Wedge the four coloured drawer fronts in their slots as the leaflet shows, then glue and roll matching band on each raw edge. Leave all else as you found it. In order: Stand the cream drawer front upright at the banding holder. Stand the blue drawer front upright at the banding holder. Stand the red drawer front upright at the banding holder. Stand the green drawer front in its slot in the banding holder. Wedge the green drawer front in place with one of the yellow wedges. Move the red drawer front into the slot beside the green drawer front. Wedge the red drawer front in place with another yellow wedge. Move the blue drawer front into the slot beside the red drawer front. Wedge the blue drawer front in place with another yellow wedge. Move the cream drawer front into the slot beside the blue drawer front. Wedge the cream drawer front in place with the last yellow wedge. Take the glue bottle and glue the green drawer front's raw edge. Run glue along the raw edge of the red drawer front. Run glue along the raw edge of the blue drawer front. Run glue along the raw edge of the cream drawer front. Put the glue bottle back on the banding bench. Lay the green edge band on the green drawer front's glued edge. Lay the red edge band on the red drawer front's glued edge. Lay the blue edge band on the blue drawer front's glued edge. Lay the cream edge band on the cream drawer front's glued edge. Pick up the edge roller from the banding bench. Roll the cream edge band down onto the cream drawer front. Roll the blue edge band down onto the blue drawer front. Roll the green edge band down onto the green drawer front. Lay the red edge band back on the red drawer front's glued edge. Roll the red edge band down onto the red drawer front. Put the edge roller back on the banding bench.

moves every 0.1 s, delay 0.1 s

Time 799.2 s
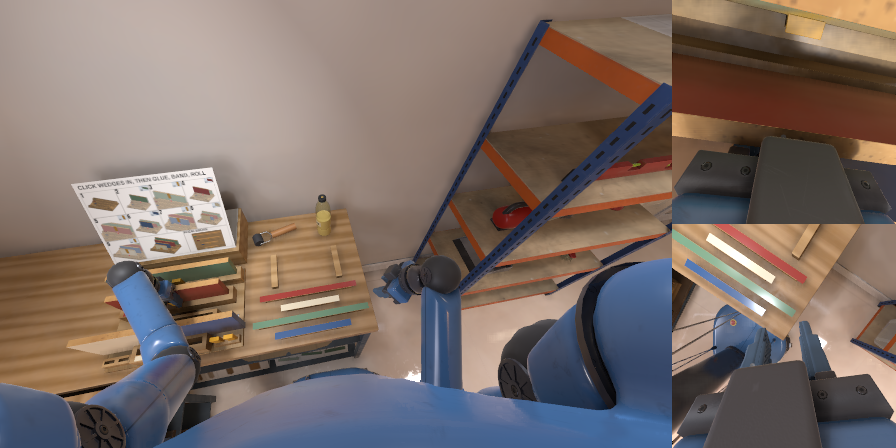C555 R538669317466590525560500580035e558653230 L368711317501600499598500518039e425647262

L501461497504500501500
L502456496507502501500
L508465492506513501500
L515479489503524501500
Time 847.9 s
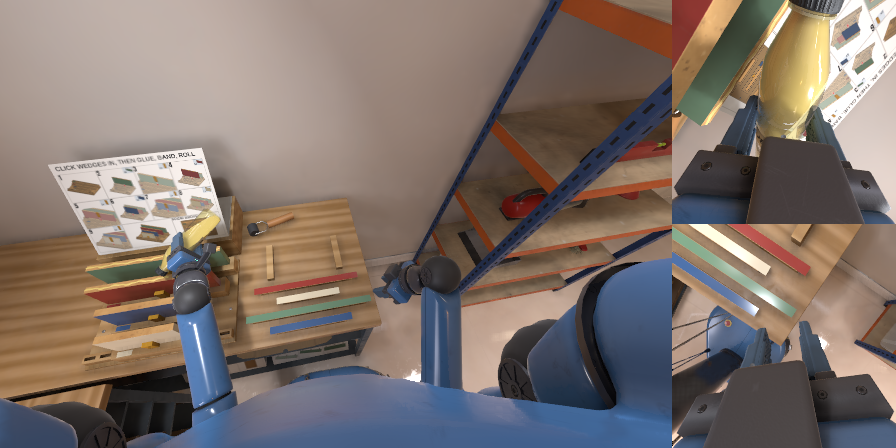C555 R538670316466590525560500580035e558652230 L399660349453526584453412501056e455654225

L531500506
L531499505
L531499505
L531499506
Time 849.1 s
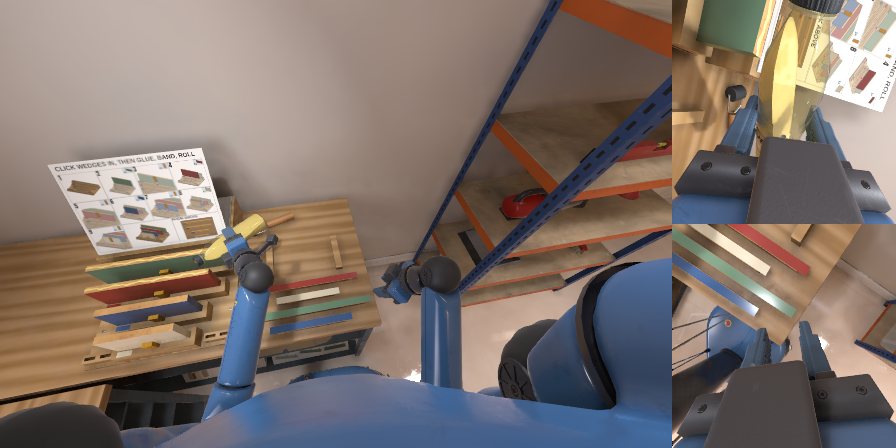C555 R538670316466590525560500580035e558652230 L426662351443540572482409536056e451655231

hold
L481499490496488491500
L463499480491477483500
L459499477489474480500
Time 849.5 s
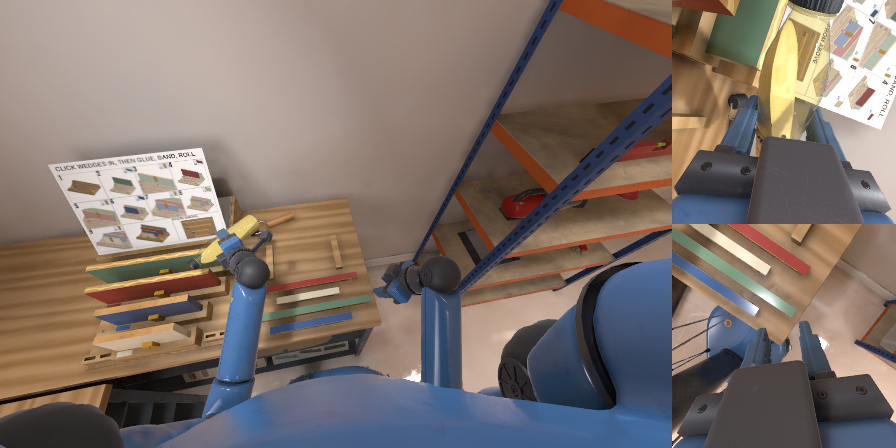C554 R538669316466590525560500580035e558653230 L420661349439548563469413537056e451655234

L462500477492475480500
L476503481507485483500
L490506486522495487500
L492498488529499490500
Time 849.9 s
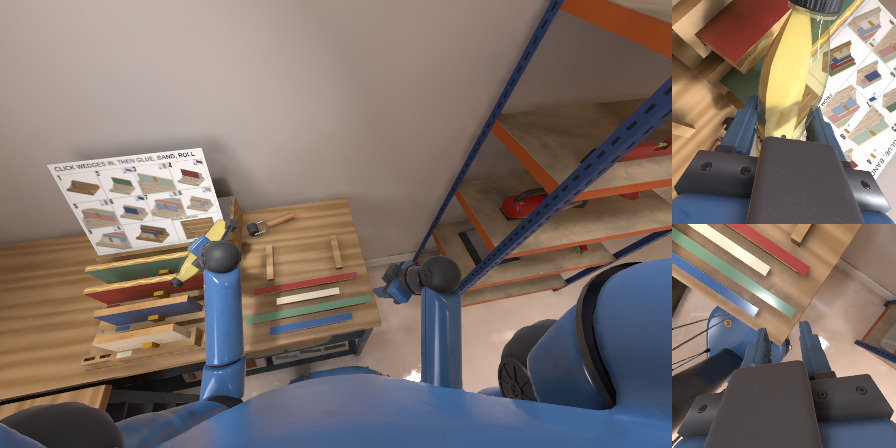C555 R538670316466591525560500580035e558652229 L407664339442564550436426520056e451655235

L488487489529500491500
L481488491518500494500
L474495494
L471500496
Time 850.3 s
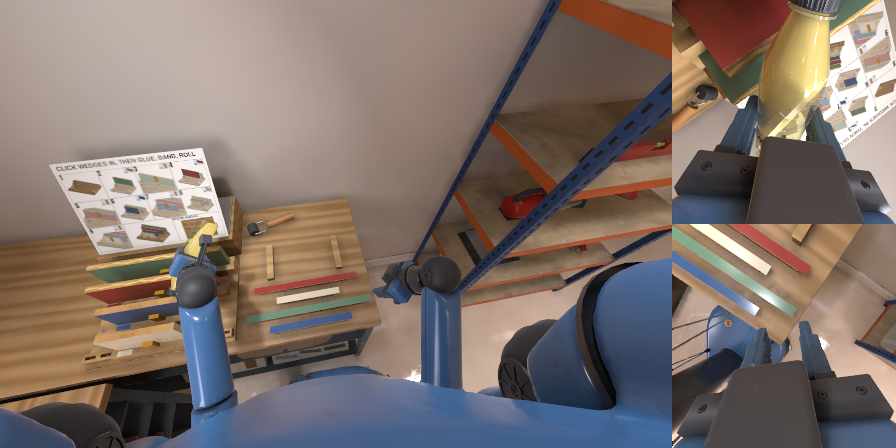C554 R538669317466590525560500580035e557653231 L400660337448554566429430500056e454654226

L471501495
L471499494
L472498493
L472498492
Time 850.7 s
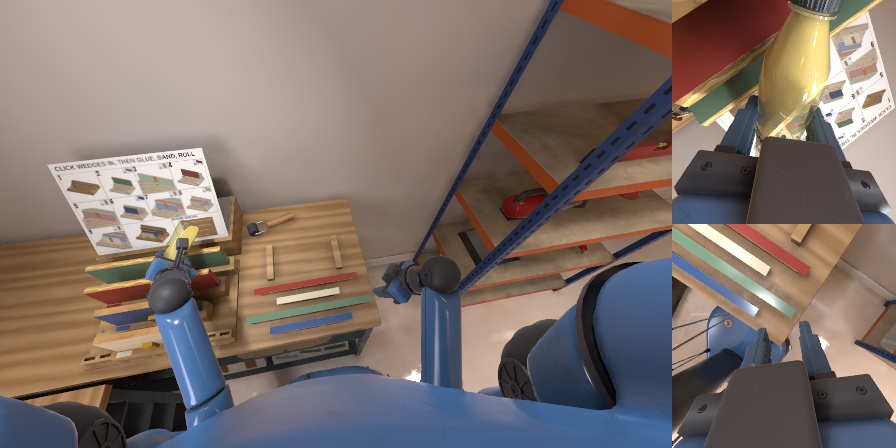C555 R538670316466591525560500580035e558652230 L387661334447554566429430501056e455655228

L472499493
L472499495
L472499495
L471498494
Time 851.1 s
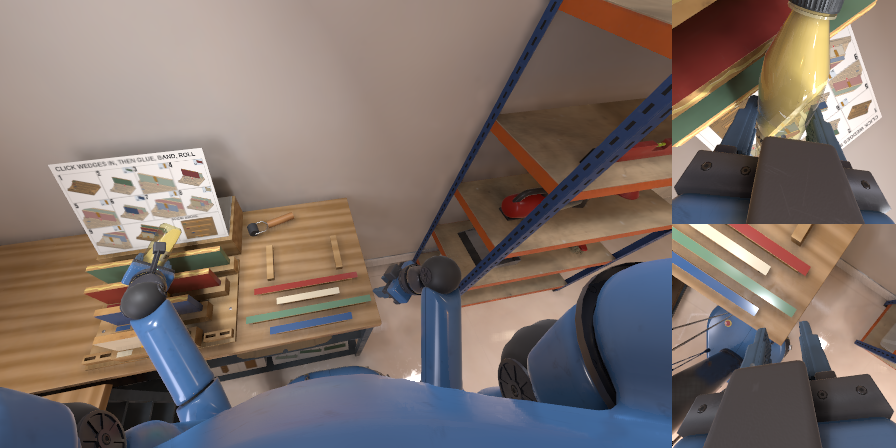C555 R538670316466590525560500580035e558652230 L373661331447554566429430501056e452655234

L472499493
L472499494501500501500
L472499494
L472498494
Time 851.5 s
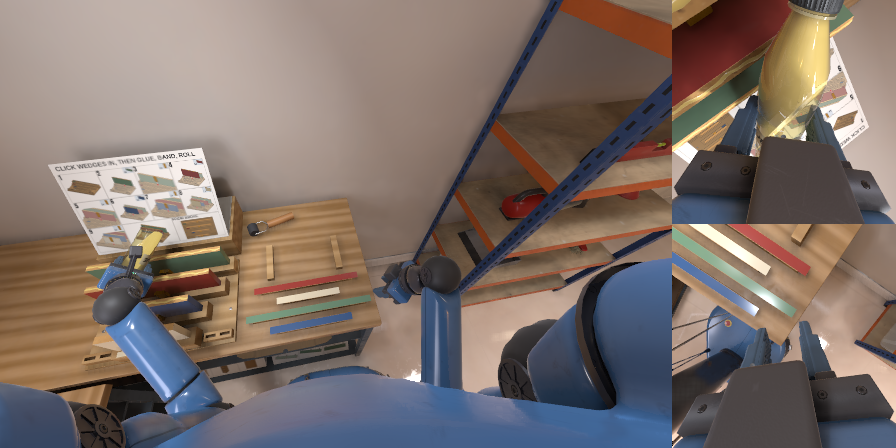C555 R538669316466590525560500580035e558652230 L362661329447553567429429500056e449655238

L473499495497500501500
L479505497487500505500
L487510499476499509500
L493503494471499510500
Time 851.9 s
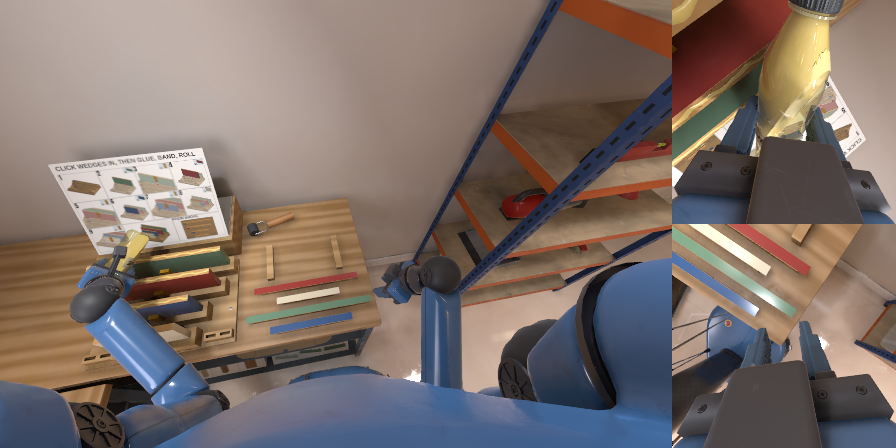C554 R538669316466590525560500580035e558652230 L350664327443561555434426514056e441654245

L496493486472498509500
L496491483483490502500
L493496483494481494500
L491499483499477491500
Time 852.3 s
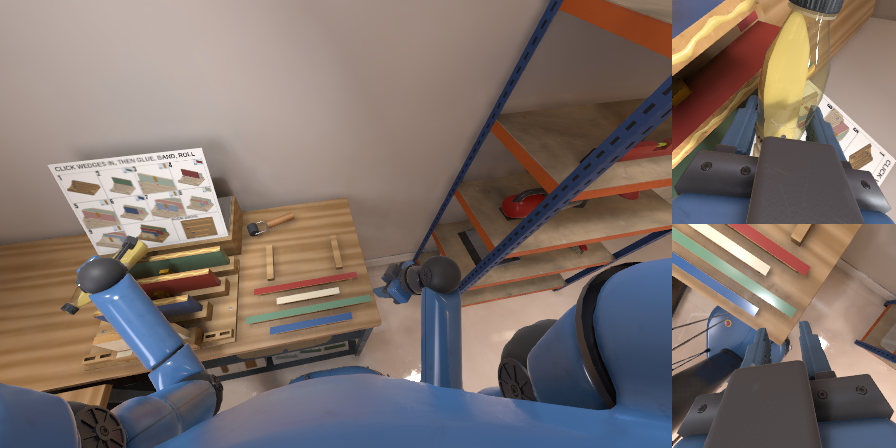C555 R538670316466590525560500580035e558652230 L348662322436571530435429528056e437653250

L491499483500476491500
L492499484500476491500
L494499484502478492500
L499504487514487497500
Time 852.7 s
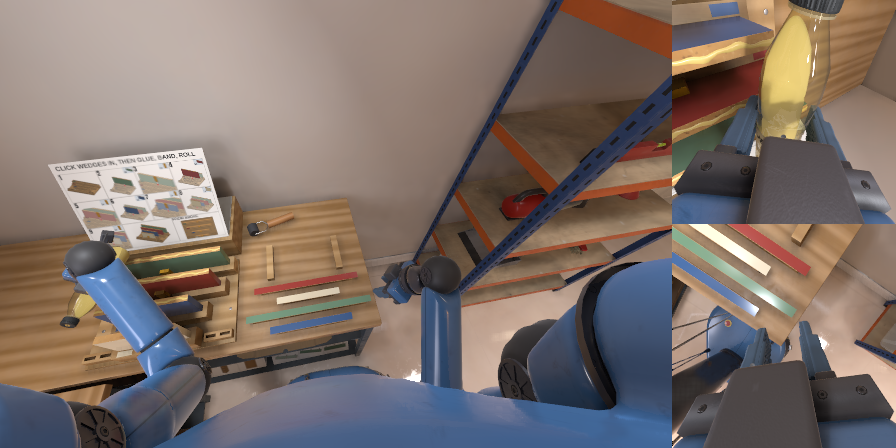C555 R538669316466590525560500580035e558652230 L344662314440580507420440501056e430650257

L505506490526496503500
L511497492530500506500
L516487495529500506500
L522489500518500504500
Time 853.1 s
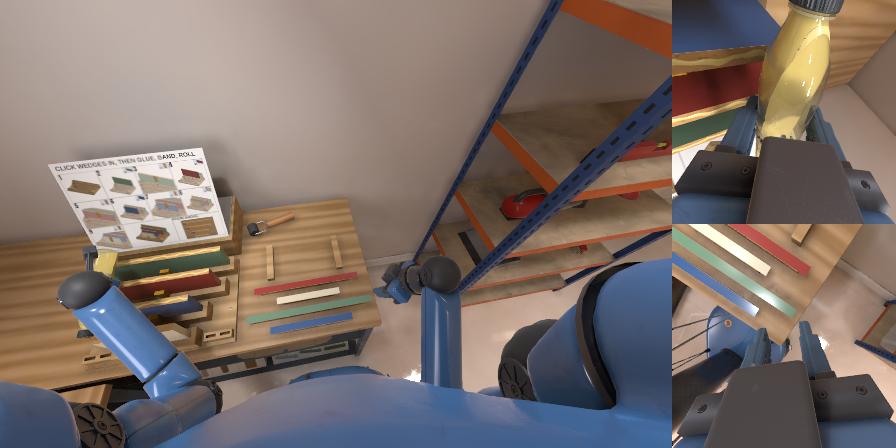C554 R538669317466590525560500580035e558653231 L348662311436569534423444470056e441654244

L527496505
L529499508500500500500
L530500507
L530500505
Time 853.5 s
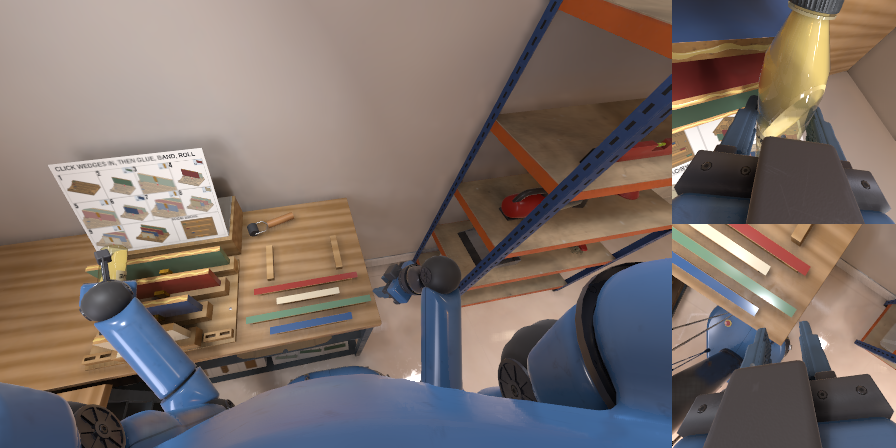C555 R538670316466591525560500580035e558652230 L358661312435566538424444467056e447655239

L529499504
L529498504
L530499505
L530499506
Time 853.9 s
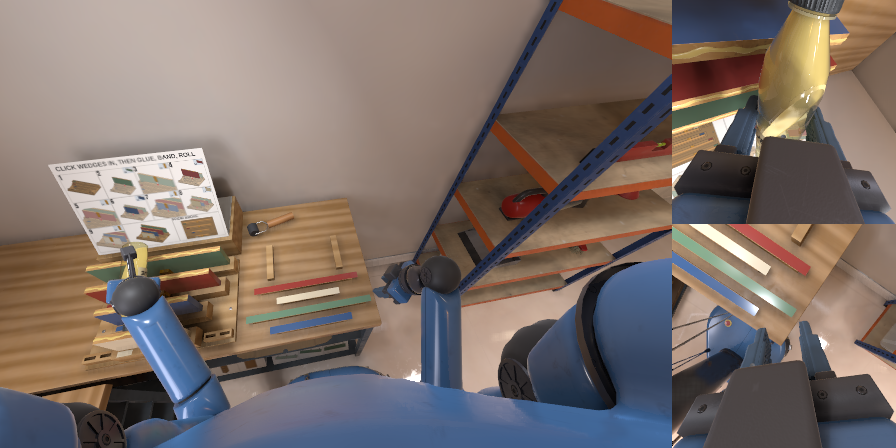C554 R538669317466590525560500580035e558653230 L371661315435566538424444467056e452655235

L529499506
L529499505
L528501505498500500500
L522507506487500498500
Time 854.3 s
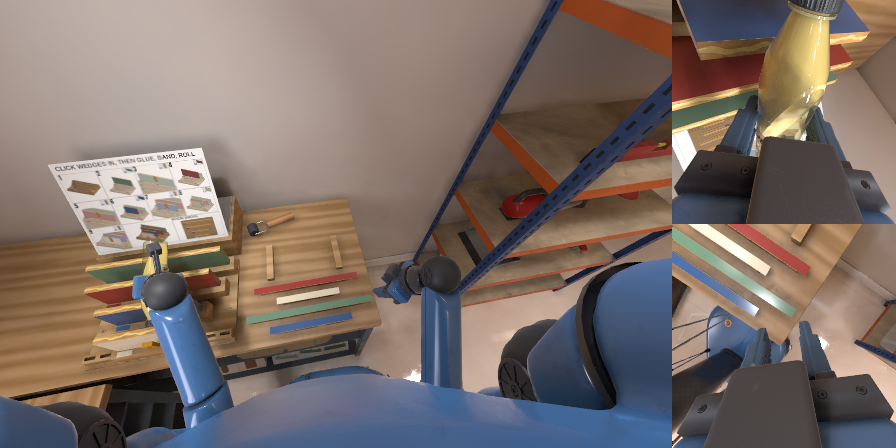C555 R538670316466590525560500580035e558653230 L386661318435567537424444468056e454655229

L515510506475500495500
L509503504470500494500
L505494501471501494500
L503493499482500496500
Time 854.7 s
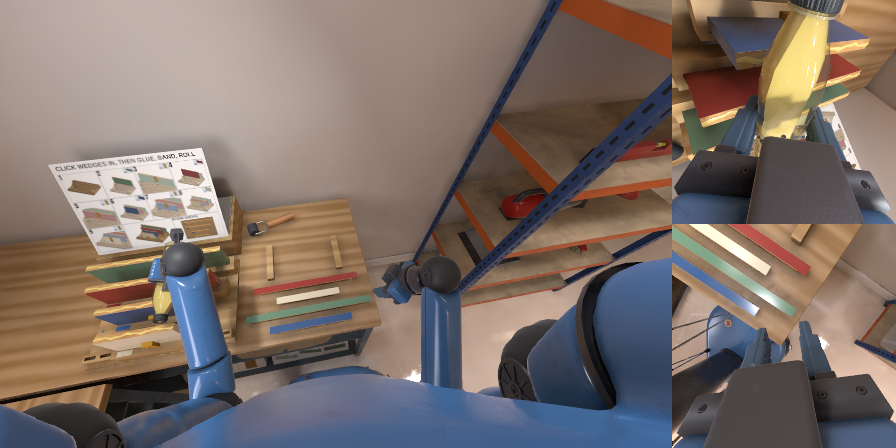C555 R538670316466591525560500580035e558652230 L391663319441580506419441492056e447654248

L501495499494500499500
L500497498
hold
hold
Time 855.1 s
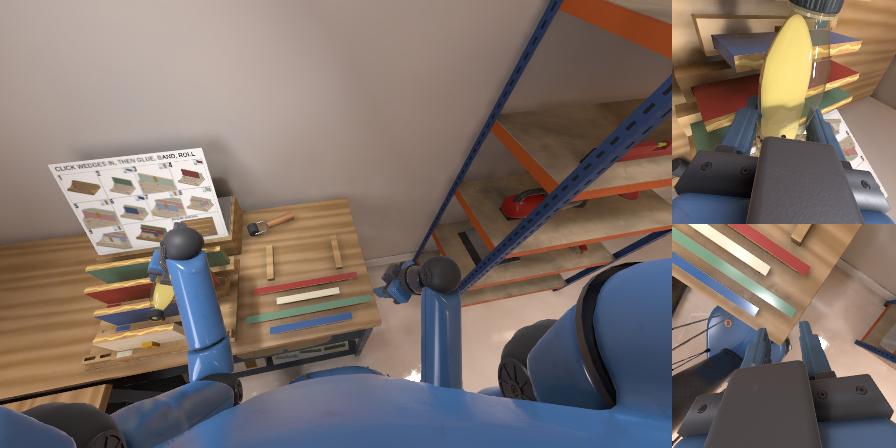C554 R538669317466590525560500580035e558653231 L391662319442581502419442495056e446653251

hold
hold
L500499501
hold
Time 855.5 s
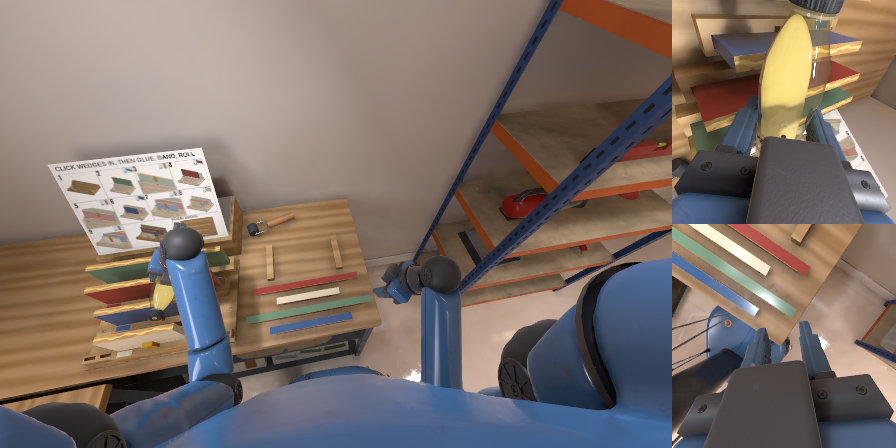C555 R538670316466591525560500580035e558652230 L391662319442581501419442495056e446653251

hold
L508495506499504504500
L516492513498510508500
L523490519497514512500
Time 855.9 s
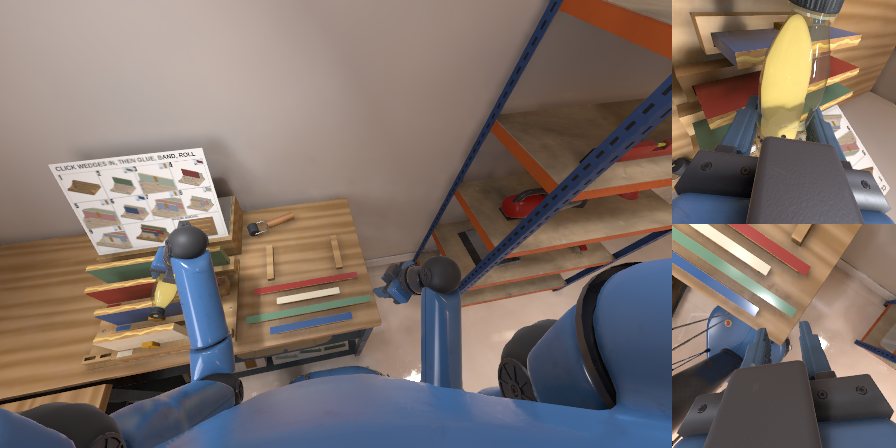C554 R538669316466591525560500580035e558652230 L394661322437578504422437502056e448654251

L527488523496516514500
L529487525496517515500
L529487525496518515500
L529488524495518515500
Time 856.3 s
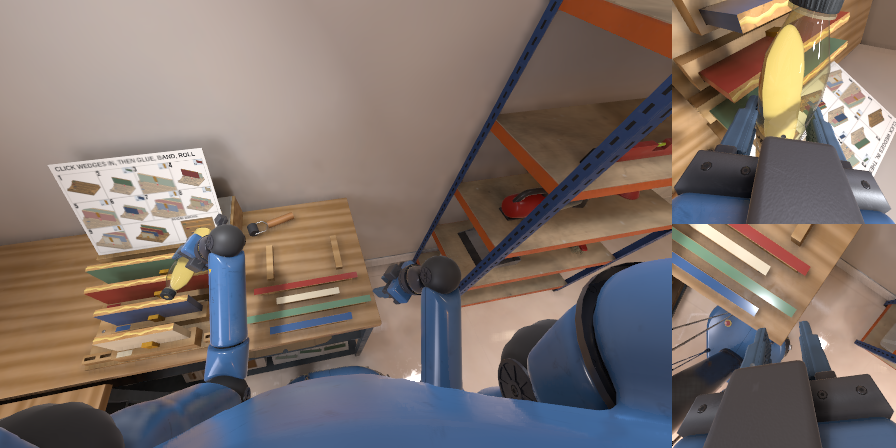C555 R538670316466590525560500580035e558652230 L407656333424563518442423525056e451654250

L529490524496517515500
L529491526496517514500
L530492527495518514500
L531495527495518515500
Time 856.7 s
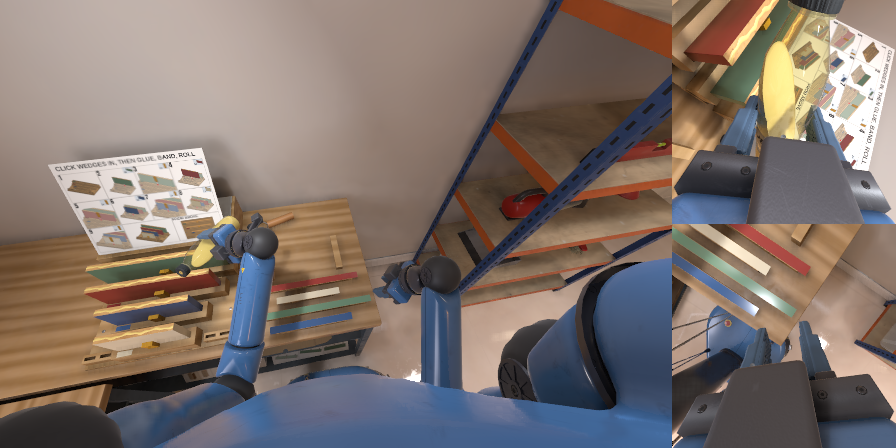C555 R538669316466590525560500580035e558653230 L418652343419549532466416542056e453654250

L531497527496518515500
L532499528496518514500
L532501529495518514500
L532504529495517514500
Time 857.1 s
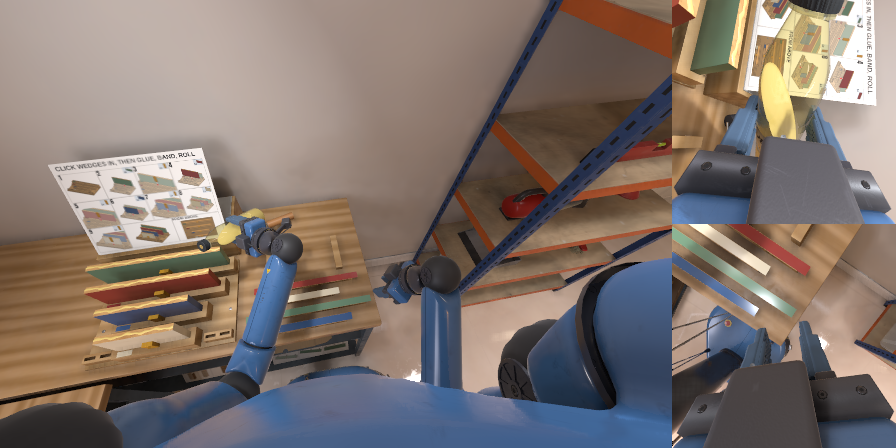C555 R538670316466590525560500580035e558652230 L432652355421534552499415553056e456653251

L532506529495517514500
L531508529494518514500
L531509529494518514500
L531510528495518514500
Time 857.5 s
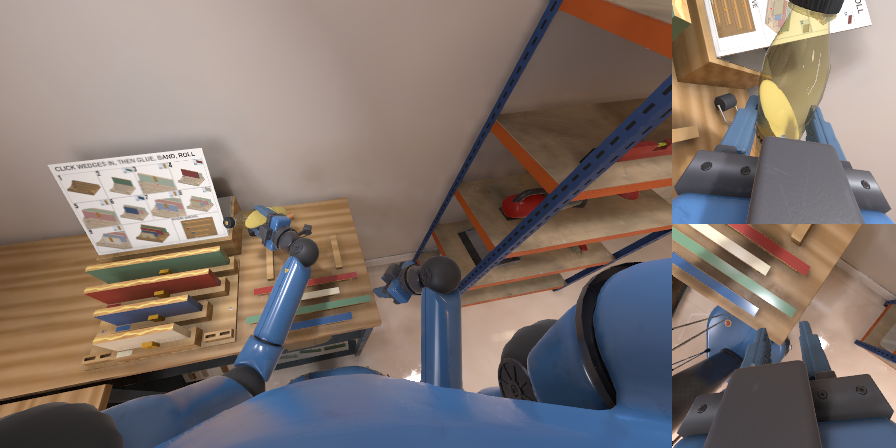C555 R538670316466590525560500580035e558652230 L446655368431523569532424557056e458653253

L530510527495518514500
L530510527494517514500
L529510527494517514500
L528511526495518514500
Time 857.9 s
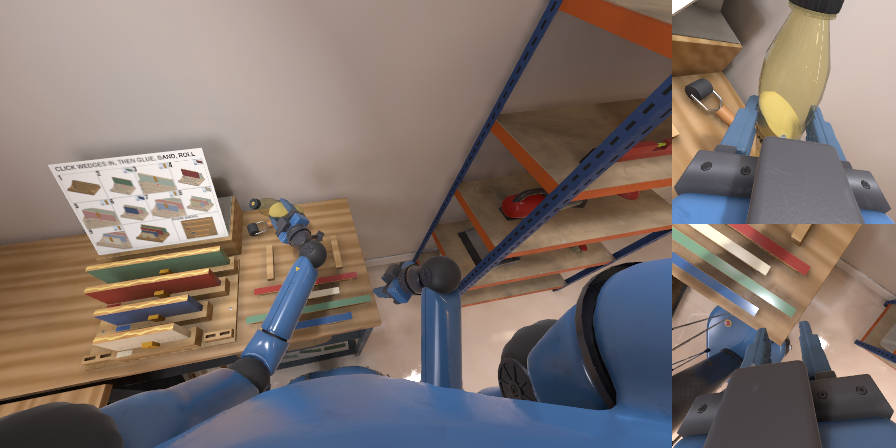C555 R538670316466590525560500580035e558652230 L462661382450516585566443549056e461651258

L527510524495518514500
L526510523494517514500
L525510523494517514500
L525510522495518514500
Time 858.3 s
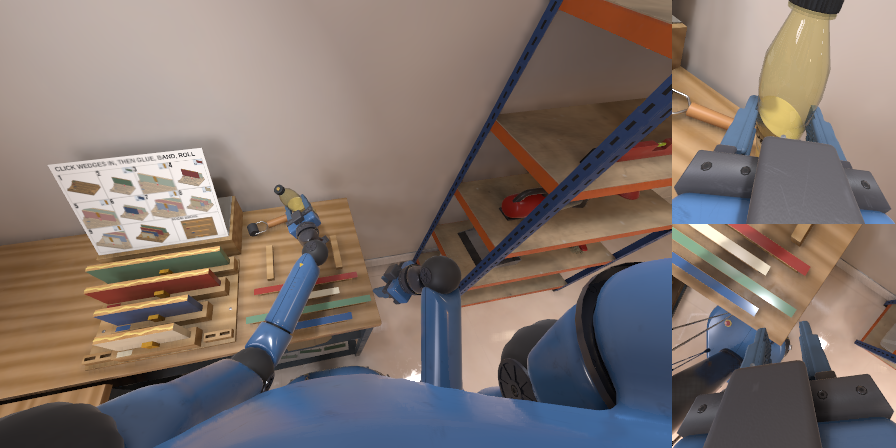C555 R538670316466590525560500580035e558652230 L473666392469515594585461535056e462650262

L524511522494518514500
L524512522494517514500
L524513522495517514500
L524518521494517514500
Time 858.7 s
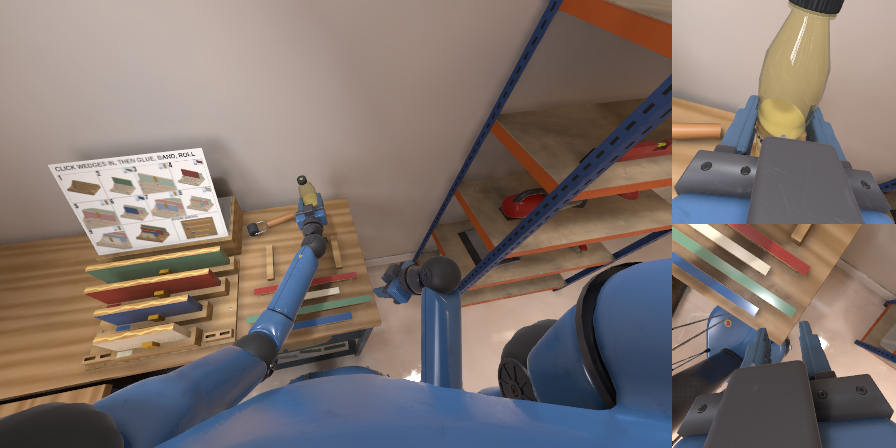C555 R538670316466590525560500580035e558652230 L485672402491519598598484512056e463648269

L523521520494516513500
L514522513497510508500
L504522506499504503500
L500514501499501501500
